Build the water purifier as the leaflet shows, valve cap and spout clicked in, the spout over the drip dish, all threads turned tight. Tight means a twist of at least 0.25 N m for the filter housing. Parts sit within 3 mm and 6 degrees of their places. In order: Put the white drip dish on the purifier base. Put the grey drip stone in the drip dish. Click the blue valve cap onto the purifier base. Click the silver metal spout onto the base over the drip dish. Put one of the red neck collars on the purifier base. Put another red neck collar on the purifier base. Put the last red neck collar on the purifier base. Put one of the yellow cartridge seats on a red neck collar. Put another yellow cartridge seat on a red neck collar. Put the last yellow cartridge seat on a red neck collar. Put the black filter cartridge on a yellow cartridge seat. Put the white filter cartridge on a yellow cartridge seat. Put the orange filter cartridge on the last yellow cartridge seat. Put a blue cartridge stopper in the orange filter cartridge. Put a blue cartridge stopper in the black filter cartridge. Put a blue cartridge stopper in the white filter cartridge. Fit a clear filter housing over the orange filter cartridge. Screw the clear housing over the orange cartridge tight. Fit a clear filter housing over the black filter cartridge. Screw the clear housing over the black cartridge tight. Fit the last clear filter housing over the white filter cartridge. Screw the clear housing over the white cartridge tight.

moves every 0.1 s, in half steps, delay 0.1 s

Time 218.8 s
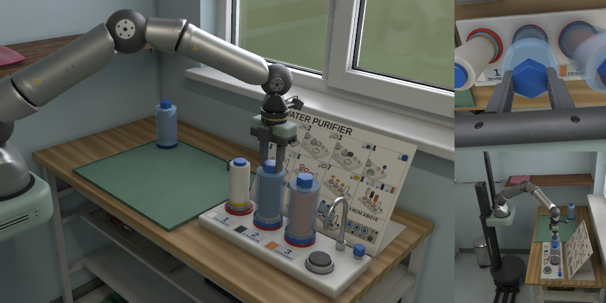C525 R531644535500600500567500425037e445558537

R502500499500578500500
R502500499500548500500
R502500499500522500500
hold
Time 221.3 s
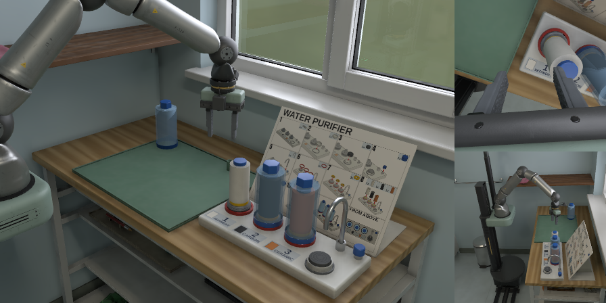C525 R498634566500600494598499482055e420535548

R448502566496420501500
R450502568497420499500
R452502569497420499500
R455500572496420498500
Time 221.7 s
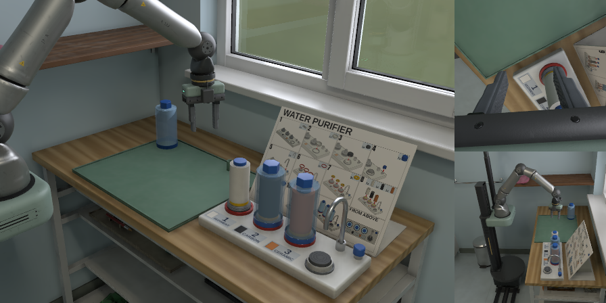C525 R486635580504600493590500543055e413531549

R459500574496420498500
R460502576499420498500
R462504576499420498500
R465502577498420497500
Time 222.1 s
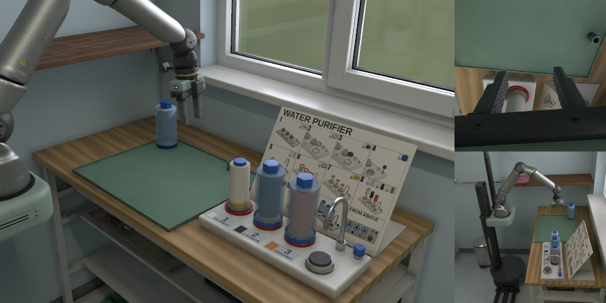C525 R475635598511599495541500591055e409530552

R467502580499420496500
R469502582501420497500
R471500582501420497500
R472502584501420497500
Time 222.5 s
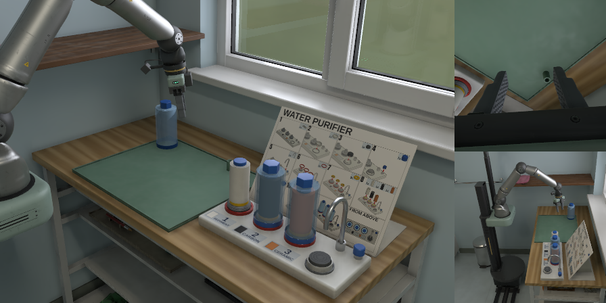C525 R467636616514599502479501598055e410532555

R474502586503420498500
R475502585503420498500e530526511
R474502583503420498500e533532514
R475502585503420498500e532536519
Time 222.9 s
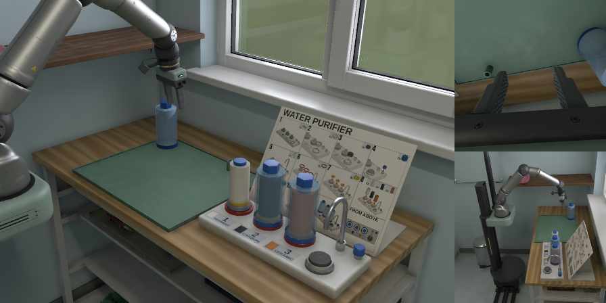C525 R462636633512599511432500573055e414536557

R475502585503420498500e534544525
R472504584503420498500
R471508585504420499500
R470510588503424501500
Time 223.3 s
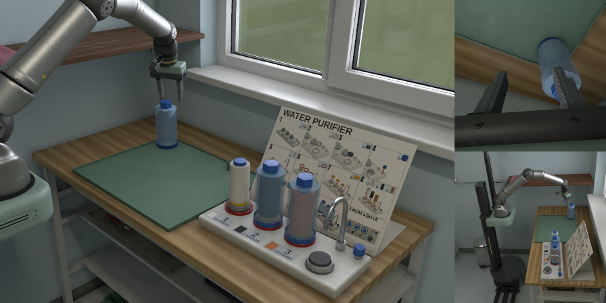C525 R456636652504598518402500520055e421546563

R475518580503442501500
R478524568503462501500
R484522545502482499500
R493520522
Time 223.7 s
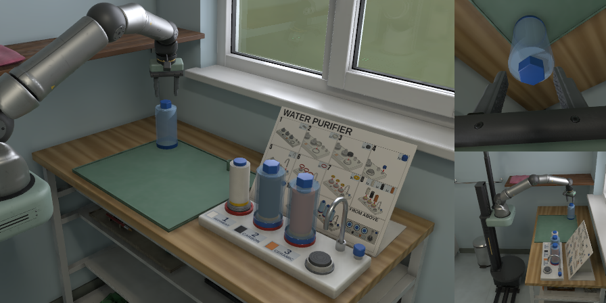C525 R449641670494598520404500473055e424563576

R499512506
hold
hold
hold
